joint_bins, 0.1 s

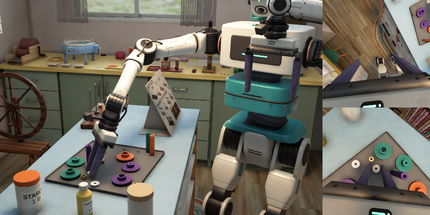R joints 88 31 -122 55 -94 50 64, 665 -363 774, 32 -20 -93, -51 -86 0, 38. L joints 122 39 -96 102 -62 99 -116, 410 161 1101, 0 0 -100, 0 -100 0, 128. Torso joints 347. Base. Camera 1489 536 1419, -77 -55 -32, -59 81 1

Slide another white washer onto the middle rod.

128 128 128 128 128 128 128 0 128 128 128 128 128 128 128 255 128 128 128 128
